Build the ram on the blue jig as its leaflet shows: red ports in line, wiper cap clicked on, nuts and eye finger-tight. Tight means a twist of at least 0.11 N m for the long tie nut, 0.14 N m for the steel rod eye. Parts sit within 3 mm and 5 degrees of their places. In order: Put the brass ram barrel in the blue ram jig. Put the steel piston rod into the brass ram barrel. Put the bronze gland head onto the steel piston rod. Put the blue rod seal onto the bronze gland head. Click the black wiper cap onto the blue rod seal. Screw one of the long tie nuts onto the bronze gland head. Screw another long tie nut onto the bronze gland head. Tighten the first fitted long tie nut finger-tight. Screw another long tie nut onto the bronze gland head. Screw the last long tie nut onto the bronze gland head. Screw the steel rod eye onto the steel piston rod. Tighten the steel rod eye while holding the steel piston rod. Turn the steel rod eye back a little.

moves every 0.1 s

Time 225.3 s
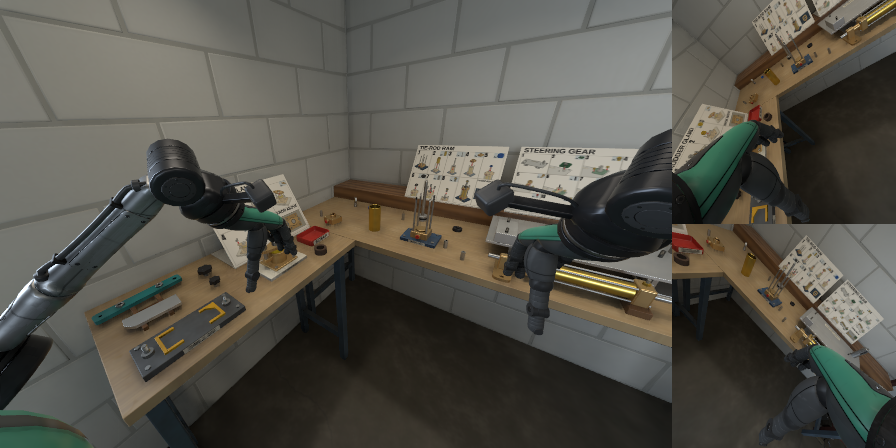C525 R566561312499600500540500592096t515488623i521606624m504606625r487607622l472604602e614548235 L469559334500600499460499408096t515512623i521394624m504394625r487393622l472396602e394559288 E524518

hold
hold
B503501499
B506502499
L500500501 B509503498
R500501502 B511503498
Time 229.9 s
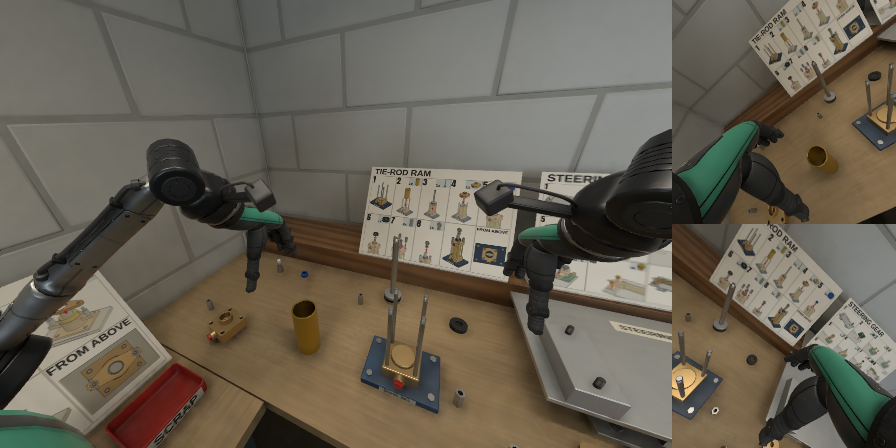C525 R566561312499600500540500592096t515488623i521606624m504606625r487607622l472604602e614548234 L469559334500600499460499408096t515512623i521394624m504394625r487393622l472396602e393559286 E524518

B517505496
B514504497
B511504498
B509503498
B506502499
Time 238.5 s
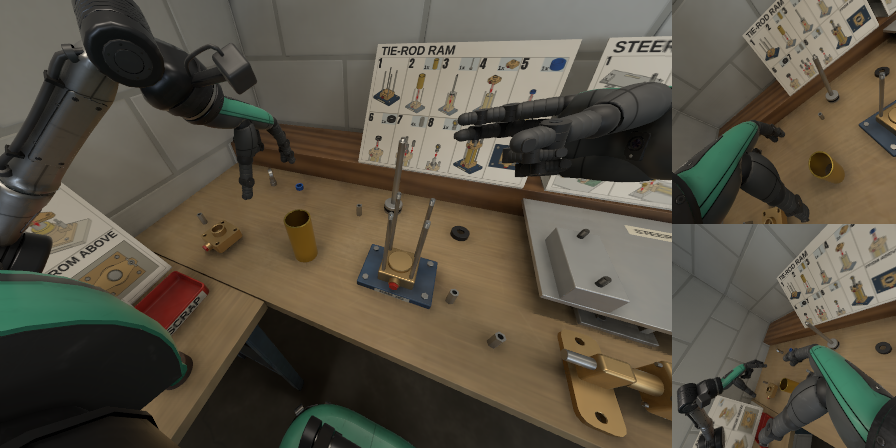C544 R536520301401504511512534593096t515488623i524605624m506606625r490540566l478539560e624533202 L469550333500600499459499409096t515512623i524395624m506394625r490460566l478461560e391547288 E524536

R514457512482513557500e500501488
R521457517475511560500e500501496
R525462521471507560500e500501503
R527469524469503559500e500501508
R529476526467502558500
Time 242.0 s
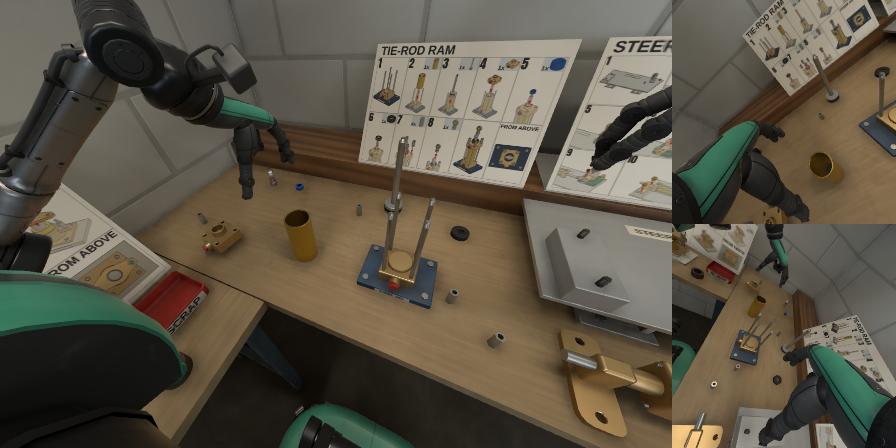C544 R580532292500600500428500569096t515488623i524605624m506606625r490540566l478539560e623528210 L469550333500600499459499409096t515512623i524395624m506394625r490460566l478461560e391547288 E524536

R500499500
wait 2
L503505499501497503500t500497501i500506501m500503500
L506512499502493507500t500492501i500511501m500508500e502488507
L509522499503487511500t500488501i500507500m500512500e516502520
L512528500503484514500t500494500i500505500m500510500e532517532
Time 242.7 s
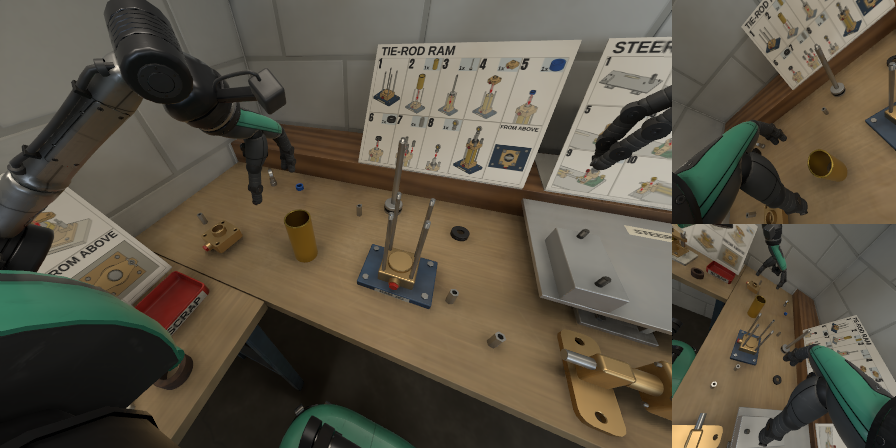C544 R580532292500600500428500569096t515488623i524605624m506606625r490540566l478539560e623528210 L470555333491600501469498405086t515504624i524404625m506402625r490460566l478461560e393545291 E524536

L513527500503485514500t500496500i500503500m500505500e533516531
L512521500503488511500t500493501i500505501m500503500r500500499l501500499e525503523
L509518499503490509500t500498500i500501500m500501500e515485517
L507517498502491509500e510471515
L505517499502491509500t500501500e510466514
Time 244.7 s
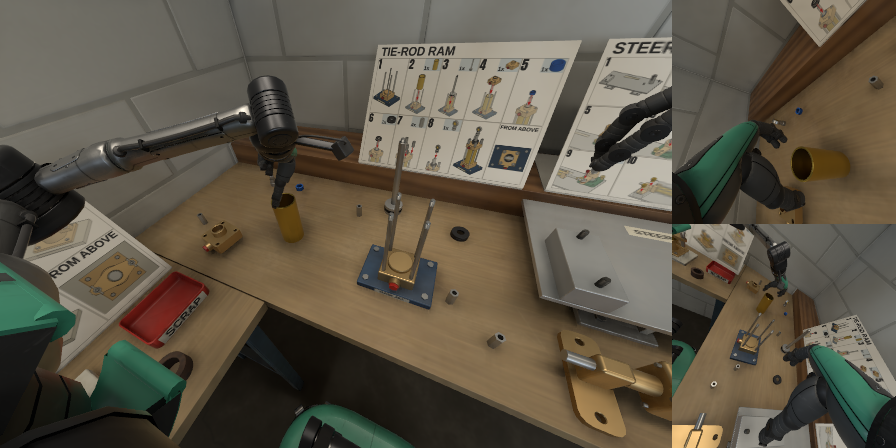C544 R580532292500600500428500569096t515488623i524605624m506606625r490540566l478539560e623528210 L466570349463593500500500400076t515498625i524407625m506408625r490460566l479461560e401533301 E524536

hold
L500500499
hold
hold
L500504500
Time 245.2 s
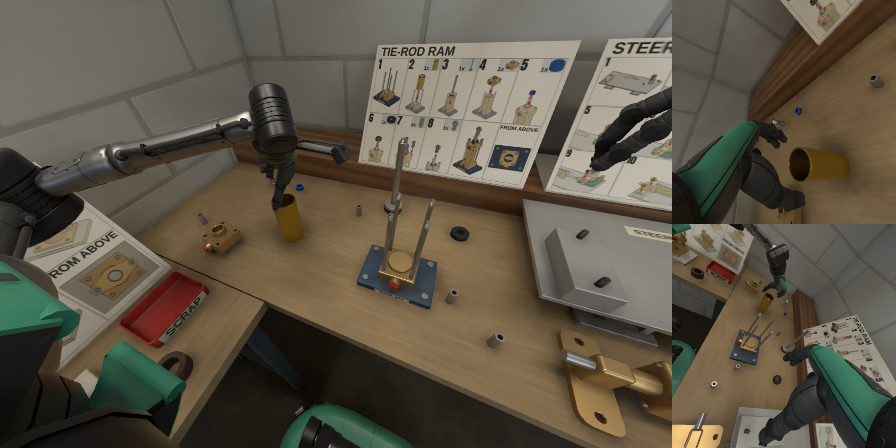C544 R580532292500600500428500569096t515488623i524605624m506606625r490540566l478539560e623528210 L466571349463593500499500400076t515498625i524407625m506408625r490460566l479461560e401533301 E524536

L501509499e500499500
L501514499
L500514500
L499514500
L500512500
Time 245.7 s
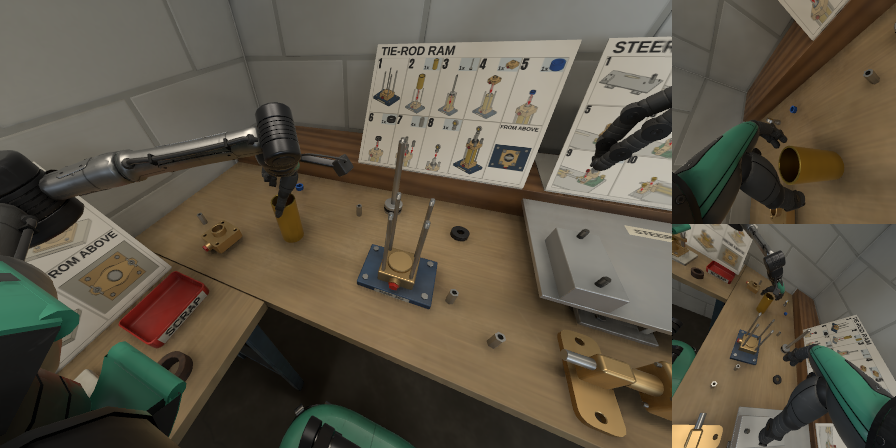C544 R580532292500600500428500569096t515488623i524605624m506606625r490540566l478539560e623528210 L466577349463593500499500400076t515498625i524407625m506408625r490460566l479461560e401534301 E524536

L500507499
L500502499500500501500
hold
Lt500499500i500503500m500503500
Lt500497500i500505500m500505500
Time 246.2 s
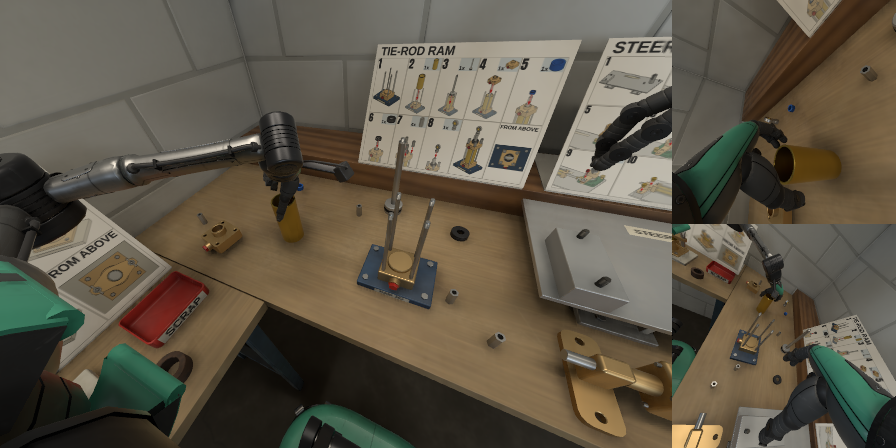C544 R580532292500600500428500569096t515488623i524605624m506606625r490540566l478539560e623528210 L466579349462592500499500400075t515498625i524408625m506409625r490460566l479461560e401535301 E524536

Li500505500m500505500
Lt500497500i500505500m500505500
L500500500t500497500i500505500m500505500
Li500505500m500505500
Lt500497500i500505500m500505500
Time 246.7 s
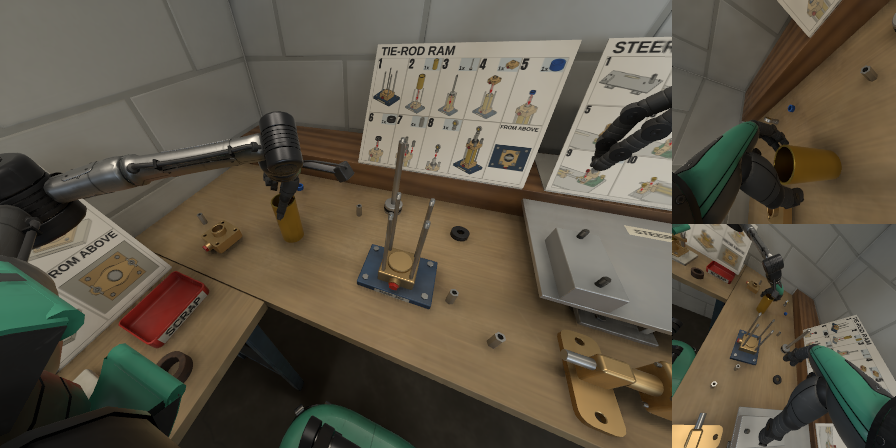C544 R580532292500600500428500569096t515488623i524605624m506606625r490540566l478539560e623528210 L466579349462592500499500400062t515494625i524417625m506417625r490460566l479461560e401535301 E524536

Lt500497500i500505500m500505500
Lt500497500i499500500m501500500
Lt500497500i500499500
Lt500497500
Lt500496500
Lt500496500
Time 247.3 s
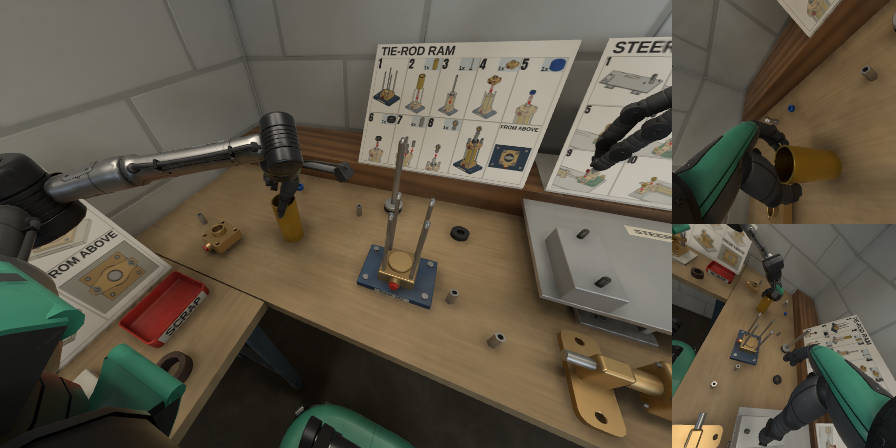C544 R580532292500600500428500569096t515488623i524605624m506606625r490540566l478539560e623528210 L466579349462592500499500400055t515487625i524417625m507417625r490460566l479461560e401535301 E524536

Lt500496500
Lt500496500
Lt500495499i499503500m500504499r500500499l500500499
Lt501481497i499510499m499510498r500500497l500500498
Lt502469492i499517498m499516496l501500497
Lt502466490i499518497m499518495r500500497
Lt503464490i498520497m500519495r500500497l501500497
Lr500500497
Lr500500497l500500498
Lr500500497l500500498
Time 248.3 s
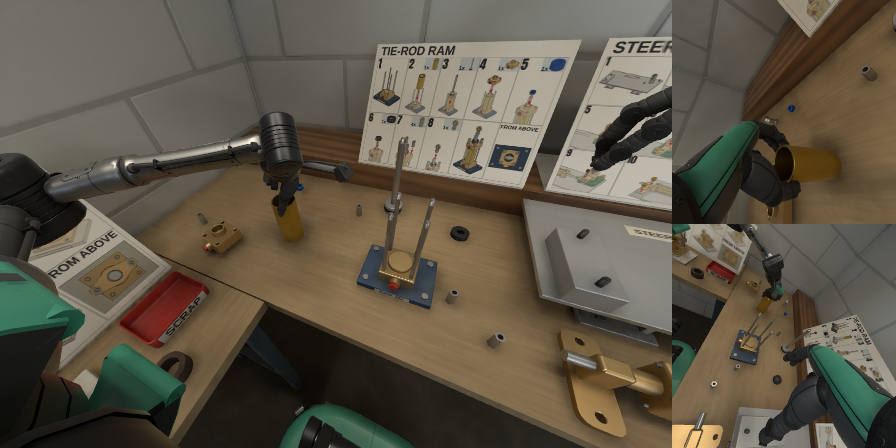C544 R580532292500600500428500569096t515488623i524605624m506606625r490540566l478539560e623528210 L466579349462592500499500400050t515484625i524419625m506420625r491460560l479461555e401535301 E524536

L500498500
L500494500r499499498l500499498
L500487500
L501474499500502500500
L504463497500503500500t502464489r500499499l500499499
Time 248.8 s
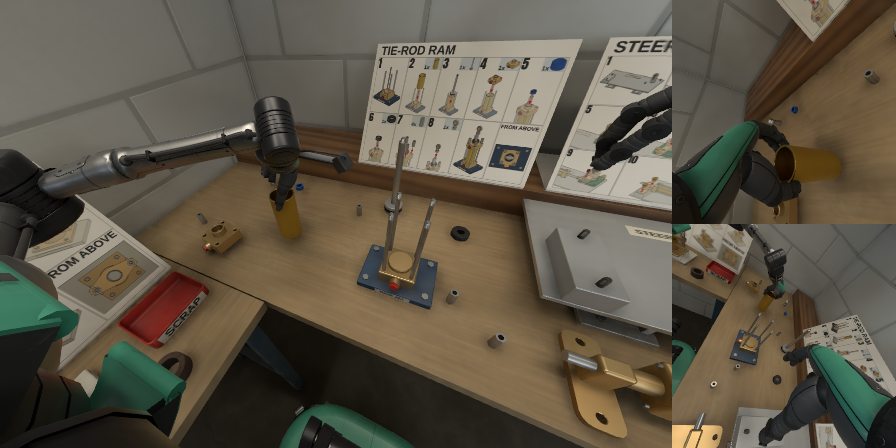C544 R580532292500600500428500569096t515488623i524605624m506606625r490540566l478539560e623528210 L466573348462592500498499400050t516484625i524419625m506420625r490459558l479460552e401534300 E524536

L510451493501504500500
L518447490501504500500e513483511
L526448486500505500500r500499499l500499499
L532452483500506500500
L537457479500506500500e530471516
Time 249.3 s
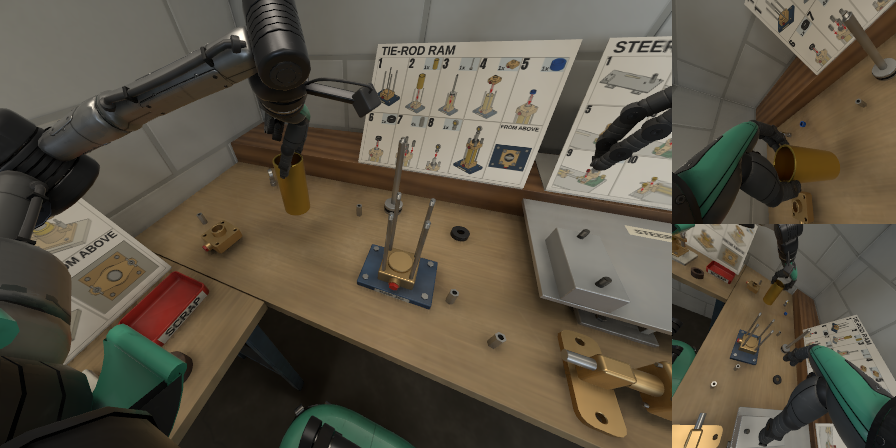C544 R580532292500600500428500569096t515488623i524605624m506606625r490540566l478539560e623528210 L477549342462593504489500401050t516484625i524419625m506420625r490458556l478458551e409526306 E524536

Re500498499 L540461477500506500500e531461511
L542465475500506500500e533455507
Re500504502 L544469474499506500500t501464490r499499499e537460505
L546469475500505500500e537457500
L547472474500505500500e539455494
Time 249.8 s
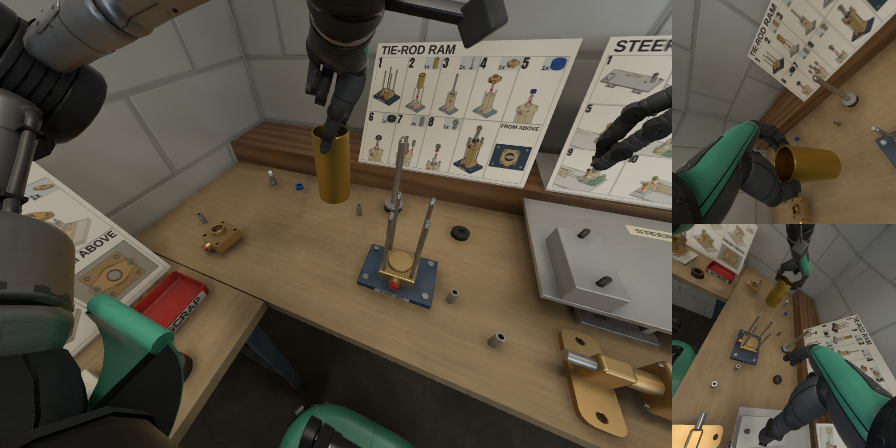C544 R580532292500600500428500569096t515488623i524605624m506606625r490540566l478539560e623528210 L497534331462592507480500402050t516484625i524419625m506420625r490457556l478458551e427505310 E524536

L547472474500506500500e538453487
L547474473500506500500e537454481
L545479473500507500500e535457476
L542484475500507499500e533467478
L535492480500505499500e528481486
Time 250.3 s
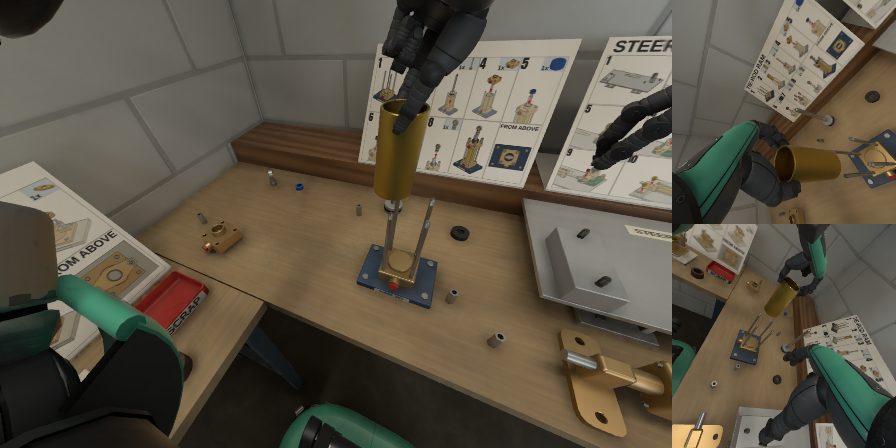C544 R580532292500600500428500569096t515488623i524605624m506606625r490540566l478539560e623528210 L522523317463592512469500405050t516484625i524419625m506420625r489457556l478458551e445484301 E524536

L526500486500503499500e522493494
L515507492500502499500e513500500
L506509496500502500500t500464489m500518496e505502502
L501506498
hold
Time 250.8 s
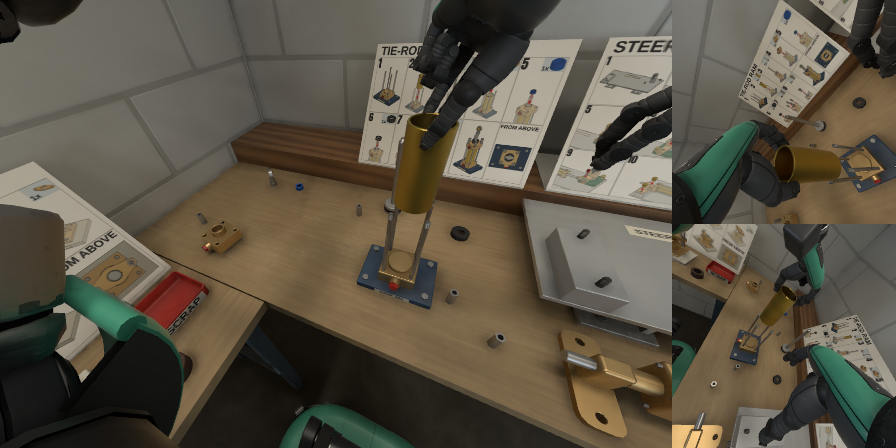C544 R580532292500600500428500569096t515488623i524605624m506606625r490540566l478539560e623528210 L528526314463592513466500406050t514484625i524419625m507419626r489457556l478458551e452483299 E524536

L500498499500500499500
hold
hold
L500501500501500499500
L499505500
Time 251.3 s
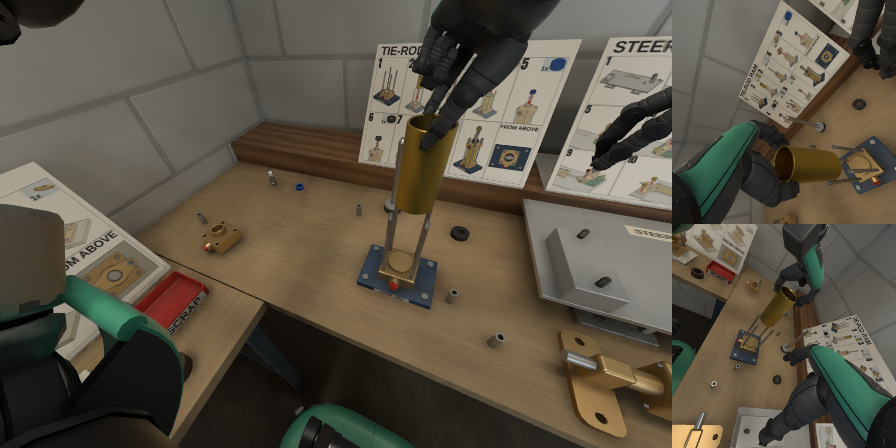C544 R580532292500600500428500569096t515488623i524605624m506606625r490540566l478539560e623528210 L528527315465593514466501406050t514484624i524419625m507419626r489457556l478458551e452483300 E524536

L499509500501499499500t504464490m499519495
L500512500
L500517499
L500522499
L500528499e502506505
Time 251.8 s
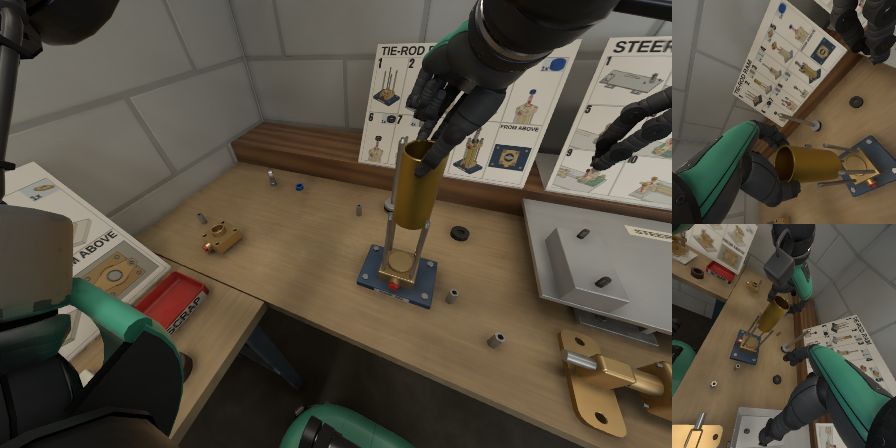C544 R580532292500600500428500569096t515488623i524605624m506606625r490540566l478539560e623528210 L528537315465593514467501406050t515484625i524419625m506420626r489457556l478458551e452485302 E524536

L500532500e503508506
L500534499e504509507
L500535499e505511508
L500535499e506510507
L500534499e507511507
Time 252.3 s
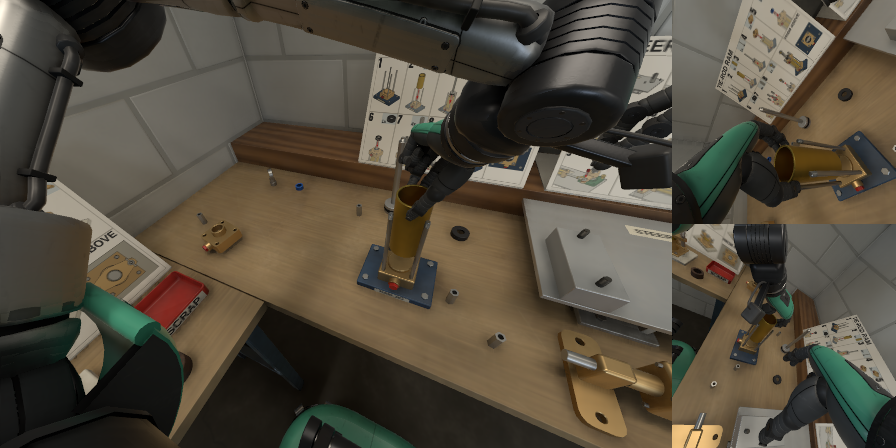C544 R580532292500600500428500569096t515488623i524605624m506606625r490540566l478539560e623528210 L528555315465593514467501406050t515484625i524419625m506420626r489457556l478458551e455490306 E524536

L500527499e506509506
L500520499e505507504
L500510499e502503502
hold
hold
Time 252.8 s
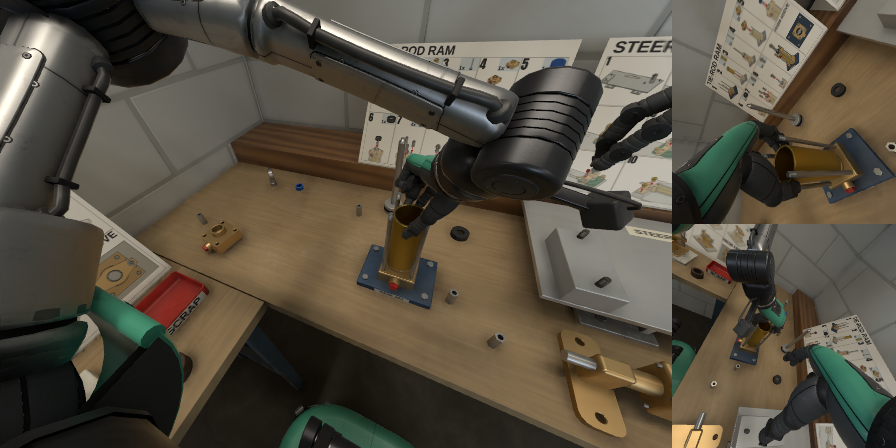C544 R580532292500600500428500569096t515488623i524605624m506606625r490540566l478539560e623528210 L528563315465593514467502406050t515484625i524419625m506420626r489457556l478458551e457494307 E524536

hold
hold
hold
L500497499
L500496499
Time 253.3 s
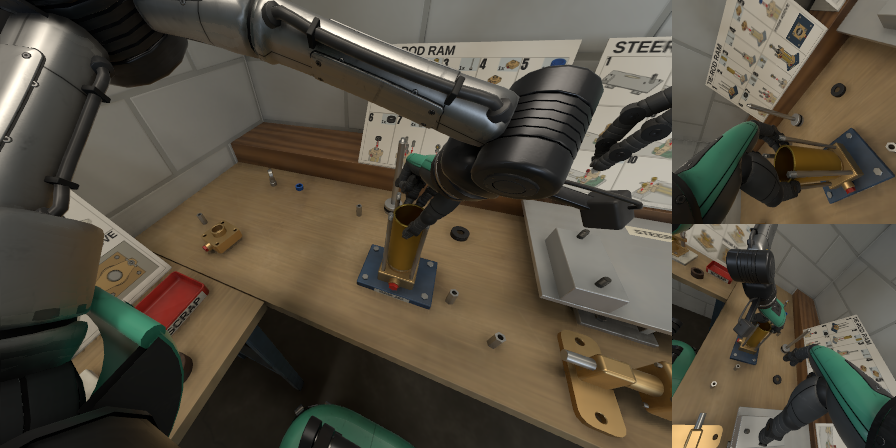C544 R580532292500600500428500569096t515488623i524605624m506606625r490540566l478539560e623528210 L528563315465593514467502406050t515484625i524419625m506420626r489457556l478458551e457494307 E524536

hold
hold
hold
L500501500499500500500
L499503501499501501500
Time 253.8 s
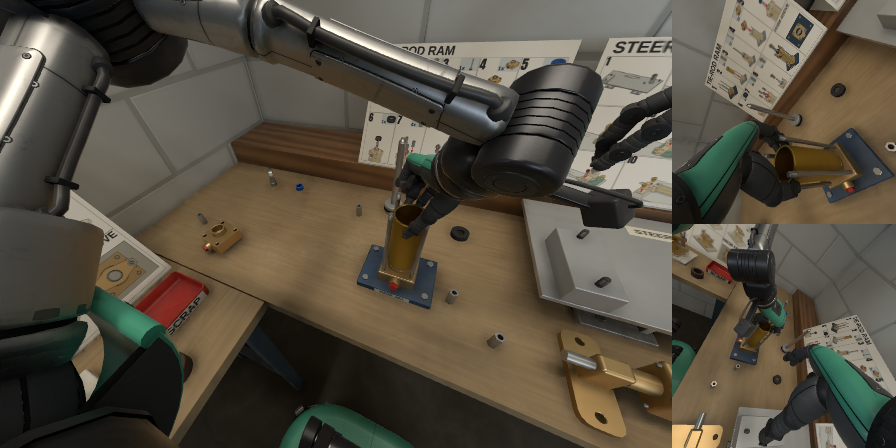C544 R580532292500600500428500569096t515488623i524605624m506606625r490540566l478539560e623528210 L528564315465593513467501406050t515484625i524419625m506420626r489457556l478458551e457494308 E524536

L499506501499501501500
L500506500
L500507499
L500505499
L500503499
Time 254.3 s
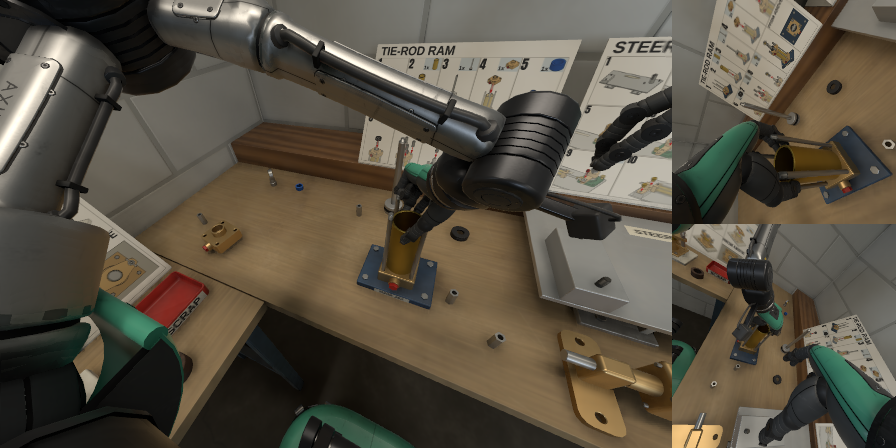C544 R580532292500600500428500569096t515488623i524605624m506606625r490540566l478539560e623528210 L527567315464593513466500406050t515484625i524420625m506420626r489457556l478458551e457496309 E524536

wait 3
Lt501472493i499514498m500514496
Lt500490499i500505500m500505499
Lt500501500i500499500m500499500
Lt500501500i500499500m500499500
Lt500501500i500498500m500498500
Lt500501500i500498500m500498500
Lt500506499i500495500m500495500r500501501l500501501
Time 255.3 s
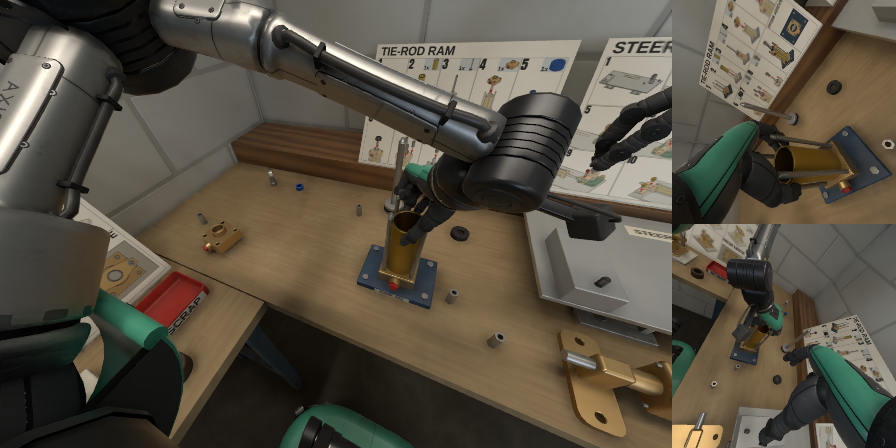C544 R580532292500600500428500569096t515488623i524605624m506606625r490540566l478539560e623528210 L528567315464593513466500406056t515487625i524417626m506417625r489457556l478458551e458496309 E524536

Lt500508499i500493500m500493500r500501502
Lt500505500i500496500m500496500r500502506l501502505
L499497500t500501500i500501500m500501500r500501504l501501503
L499489500m500502500l501501505
L500480502500500499500t500495500i500503500m500503500r500500506l501501505
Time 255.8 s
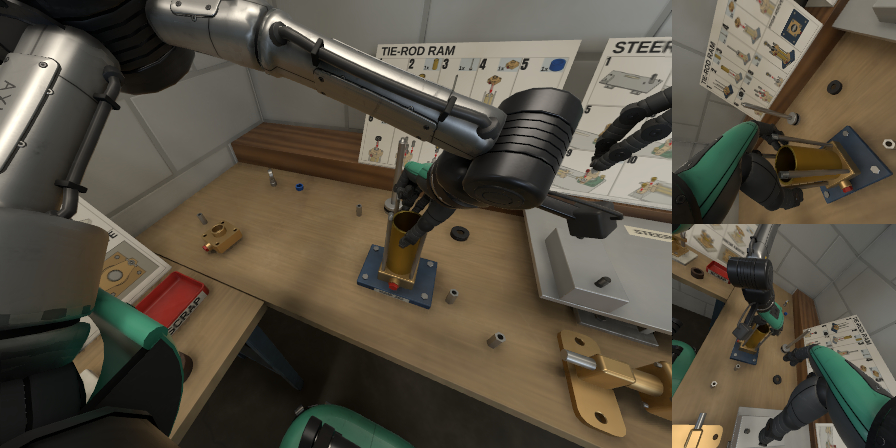C544 R580532292500600500428500569096t515488623i524605624m506606625r490540566l478539560e623528210 L527566315464592513466500406066t515493624i524413626m506413626r490459561l478460556e457495308 E524536

L501472508500501497500t500490500i500507500m500508500
L501469518499503495500t500487500i500511500m500512500e479493497
L502470534499505491500t500489500i500512500m500512500e472498499
L503473548499506488500t500499500i500501500m500501500e468505502
L504478557499506487500t501490498i499505499m500505498r500500498l500500499
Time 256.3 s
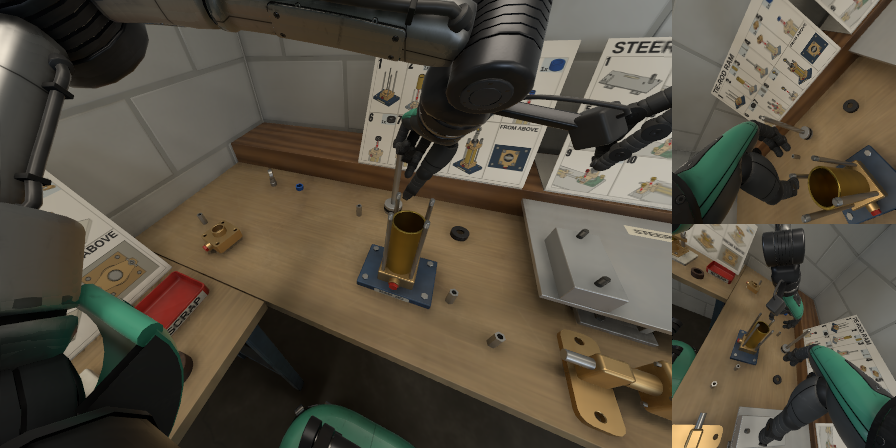C544 R580532292500600500428500569096t515488623i524605624m506606625r490540566l478539560e623528210 L529552328476596513461503408040t515480624i524425626m506426626r490459566l479461560e446494308 E524536

L505483560499506488500t500499500i500505500m500504500r501500500l500499500
L505487562499506488500t500498500i500505500m500504500
L505489561499506488500t500492499i500505499m500504499r500500499l500500499e487518507
L504493558499506487500t500502500i500501500m500501500r499500500l500501500e491516506
L504498550499506488500t500498500i500502500m500502500
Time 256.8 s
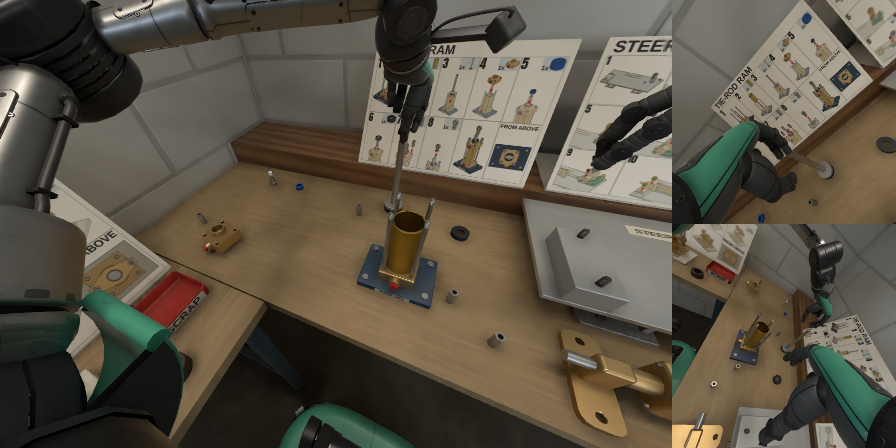C544 R580532292500600500428500569096t515488623i524605624m506606625r490540566l478539560e623528210 L533545358498599511452509413027t515473623i524431625m506431624r490460565l478461559e438502311 E524536

L503505535500504492500t500504501i500498501m500498501r500500501
L502508520500502495500i500499500
hold
L500502501
hold
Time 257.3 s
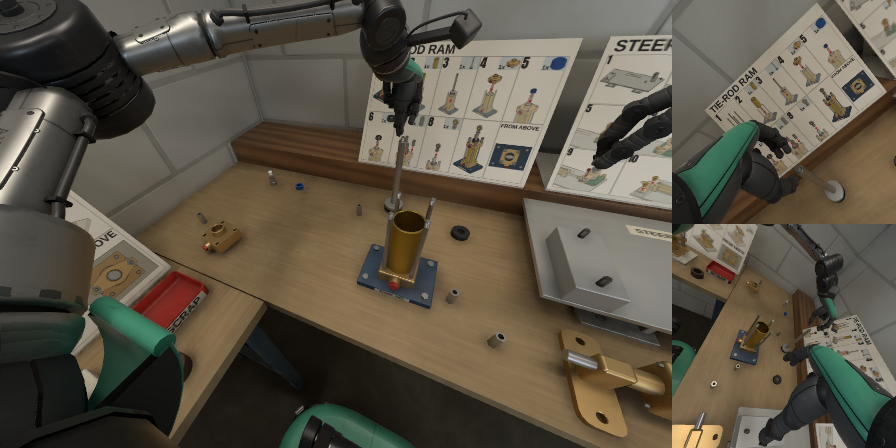C544 R580532291500600500428500569096t515488623i524605624m506606625r490540566l478539560e623528210 L534547368506599510450512414032t515477624i524430625m506429625r490460566l478461560e437506313 E524536

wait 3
L500500500
L500500500
hold
hold
L501505500
L501510499
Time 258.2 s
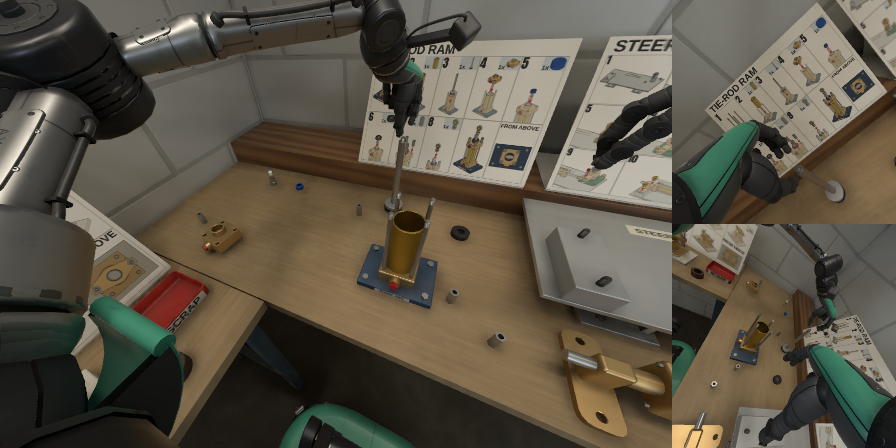C544 R580532292500600500428500569096t515488623i524605624m506606625r490540566l478539560e623528210 L534548368506599510450512414032t515477624i524430625m506429625r490460566l478461560e437507313 E524536

L500514499
L500515499
L500516499
L500515499
L500513500e501502501
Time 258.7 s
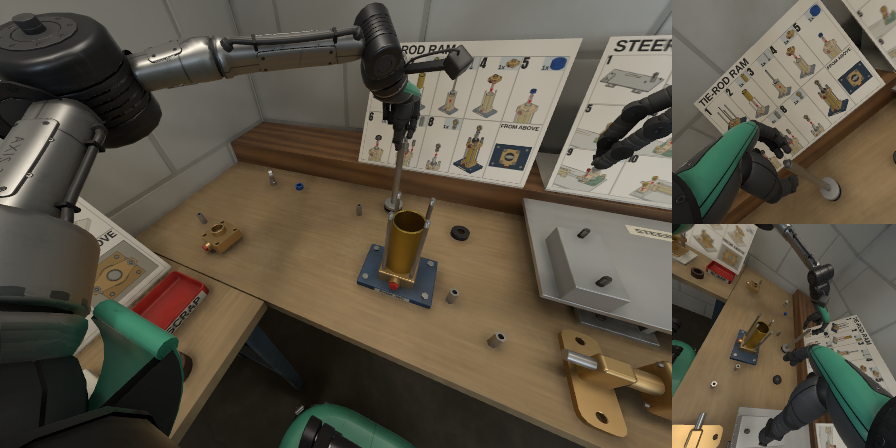C544 R580532292500600500428500569096t515488623i524605624m506606625r490540566l478539560e623528210 L534556367506599510450512414032t515477624i524430625m506429625r490460566l478461560e437510314 E524536

L500512500e499501500
hold
L500503499
hold
Lt500495500i500504500m500505500
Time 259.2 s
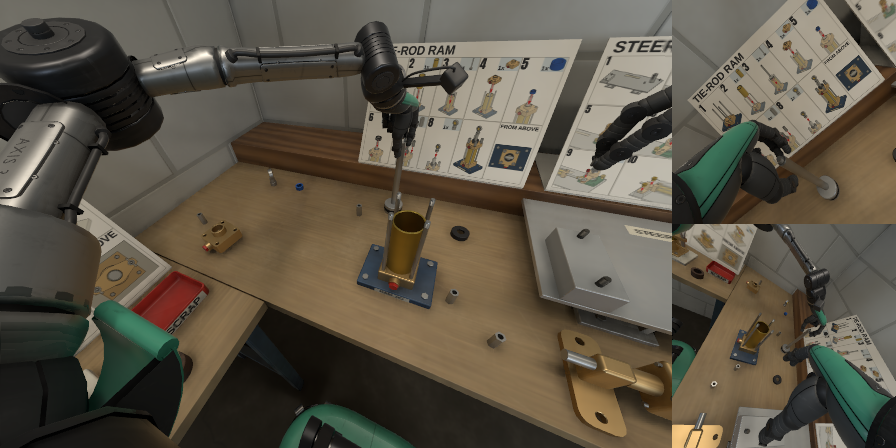C544 R580532292500600500428500569096t515488623i524605624m506606625r490540566l478539560e623528210 L534559368506599510450512414032t515477624i524430625m506429625r490460566l478461560e437510315 E524536

hold
Lt500495500i500504500m500505500
Lt500496500i500504500m500505500
Lt500496500i500504500m500505500
Lt499496500i500505500m500505500
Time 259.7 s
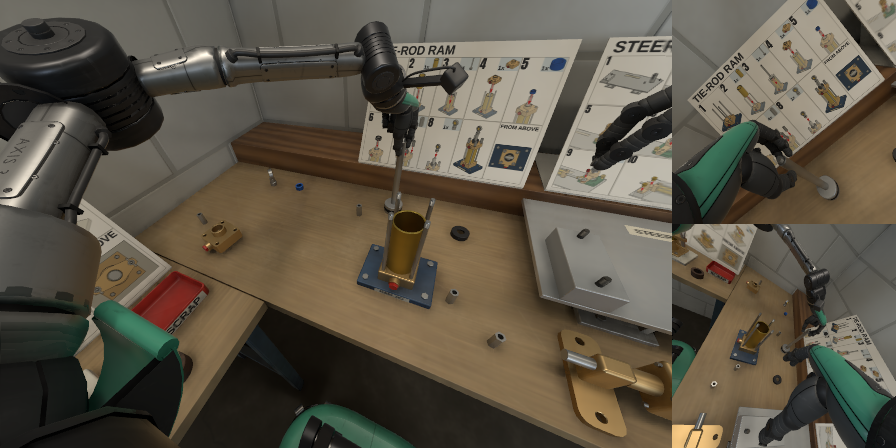C544 R580532292500600500428500569096t515488623i524605624m506606625r490540566l478539560e623528210 L534559367506599510450512414018t516470624i524437625m506438625r490460566l478461560e437510315 E524536

Lt499496500i500505500m500505500
Lt500496500i500505500m500505500
Lt500496500i500505500m500501500
Lt500497499i499501499m500502499
Lt501490497i499504498m500505497r500500498l501499498
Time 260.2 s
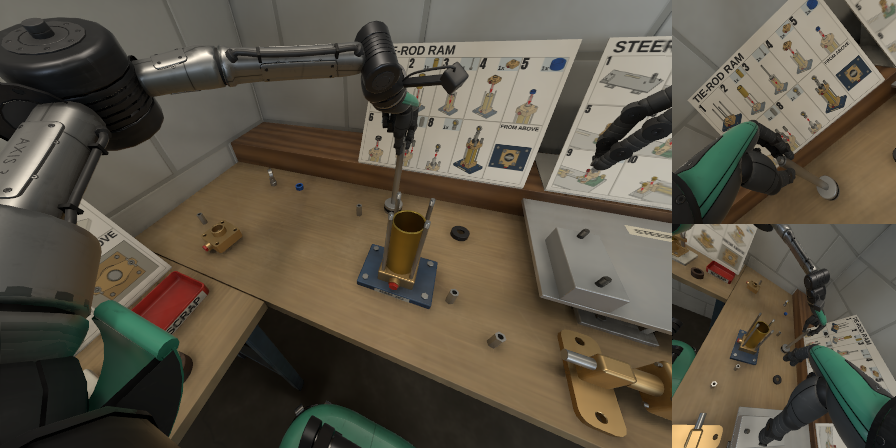C544 R580532292500600500428500569096t515488623i524605624m506606625r490540566l478539560e623528210 L534559368506599510450512414010t515466625i524441626m506441626r490460566l478461560e437510315 E524536

Lt501487495i499506497m500507496r500500497
Li499506498r500500497l501499497
Li499506498m499507497r500500497
Lr500500497l500500498
Lr500500497l500500498
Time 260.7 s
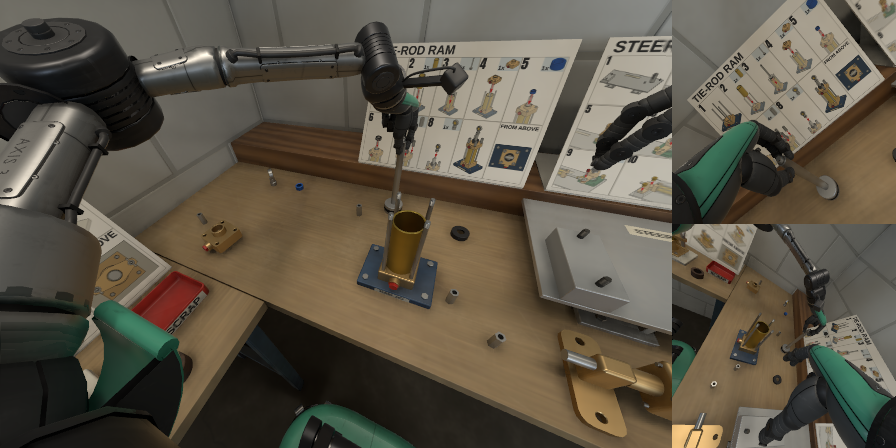C544 R580532292500600500428500569096t515488623i524605624m506606625r490540566l478539560e623528210 L534559367506599510450512414008t515465624i524442625m506442625r490460561l479460556e437510315 E524536

hold
Lr500499497l500499498
hold
L499498500r500499497l500499498
hold
hold
